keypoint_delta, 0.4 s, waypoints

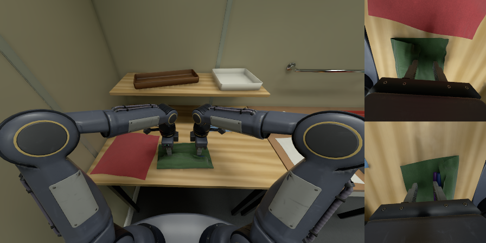R 81 514 362, 0 100 0, 0 0 -100, 40. L -63 513 360, 0 100 0, 0 0 100, 40. Base. Head 0 42. Camera 550, 0 67 74, 100 0 0

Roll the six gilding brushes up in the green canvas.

R500507504 L500507504500500501500500501 B500500500 E500500
